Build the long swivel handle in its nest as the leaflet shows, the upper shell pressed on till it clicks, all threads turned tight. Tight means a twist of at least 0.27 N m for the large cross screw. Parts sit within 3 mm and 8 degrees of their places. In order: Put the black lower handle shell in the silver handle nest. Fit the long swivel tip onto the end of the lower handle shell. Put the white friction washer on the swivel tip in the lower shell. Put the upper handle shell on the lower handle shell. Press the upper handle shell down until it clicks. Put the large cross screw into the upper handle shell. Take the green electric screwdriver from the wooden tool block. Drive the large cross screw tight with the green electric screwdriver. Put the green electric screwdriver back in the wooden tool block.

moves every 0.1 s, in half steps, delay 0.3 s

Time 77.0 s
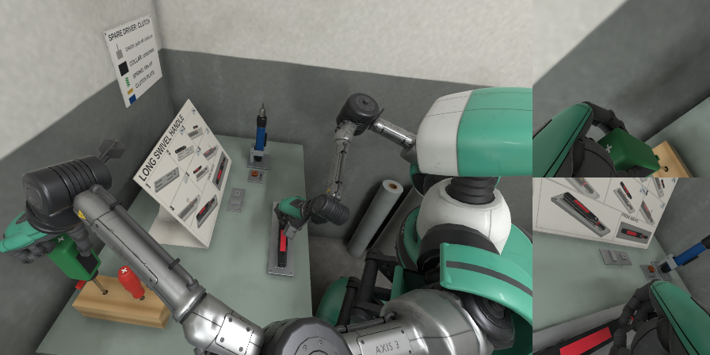C542 R528651359502600506442496581000t517536606i518557608m507543574r490540566l478539559e574582413 L422603309501600501599499489036t515479624i523428625m507428625r490457556l478458550e516584264

R500528484498504502500t500502500i500501500 L554486565500508500500e505494490
R500518496i500501501r500500501 L569490581500510500500e503496492
L578496590500512500500e500500498
L584498588500514500500e500498500
L591500583500516498500e500498500
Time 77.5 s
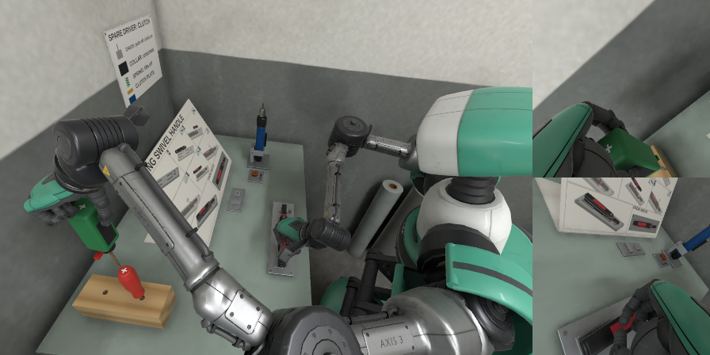C542 R527656345500600501448500586000t517537606i519556607m506543574r490540566l478539560e568594402 L434595323501600500598499482036t515479624i523428625m507428625r490457556l478458550e516579266

L598502574500516498500e500500498
R502500500 L602504566500518500500e503500494
L607504558500518500500e503498492
L610506553500518498500e502496496
L612506549500518498500
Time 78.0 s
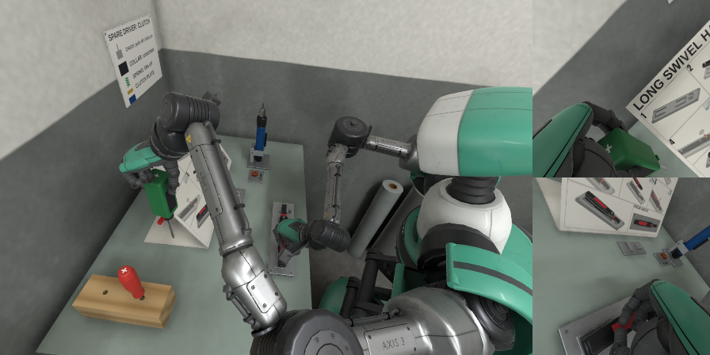C542 R527656345500600500448500586000t518537606i519556608m506543574r490540566l478539560e568594402 L456596342500600500596500470036t515479624i523428625m507428625r490457556l478458550e516579265

L612508549500518498500
L610506549500516498500
L610508551498516498500
L612508551498516498500e497484530
L612508549500516498500e498480538
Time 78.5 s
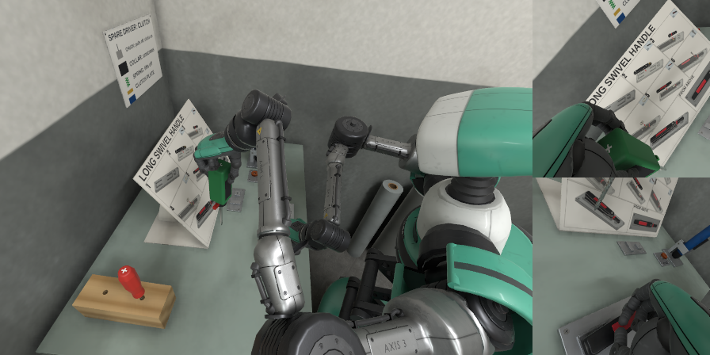C542 R527656345500600500448500586000t518537606i519556608m506543574r490540566l478539560e568595402 L485598356500600500589500455036t515479624i523428625m507428625r490457556l478458550e517579265

L610508549500514498500e498480540
L606508546500512500500
L593510541500510500500
L575514533500508498500
L548520521
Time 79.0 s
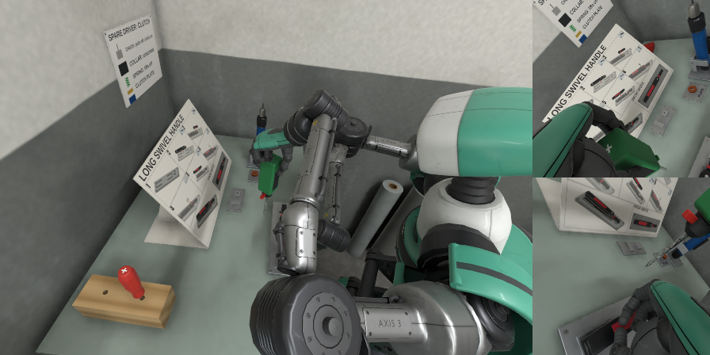C542 R527656345500600500448500586000t518537606i519556608m506543574r490540566l478539560e568595402 L517601371501600499582499443036t515479624i523428625m507428625r490457556l478458550e516574276

L523524510500502500500
L508516503500502500500
hold
hold
hold
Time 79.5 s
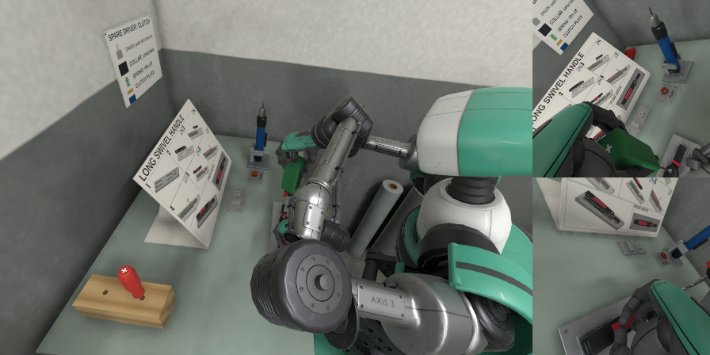C542 R527656345500600500448500586000t518537606i519556608m506543574r490540566l478539560e568595402 L528606376501600499580499439036t515479624i523428625m507428625r490457556l478458550e515574283

R500504500 L500502502
R500510500e500520504 L502508502
R500514500e500530504 L502510502t504469490
R502512500e502526504 L502510500
R502508500 L500506500
R502506500 L500504498
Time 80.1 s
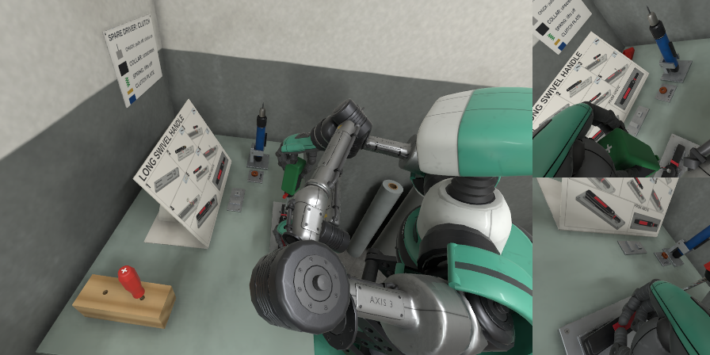C542 R527657345500600500448500585000t518537606i519556608m506543574r490540566l478539560e567596402 L529608376501600499579499439036t515479624i523428625m507428625r490457556l478458550e515575283

L500502498
L500502500
R500498500
hold
hold
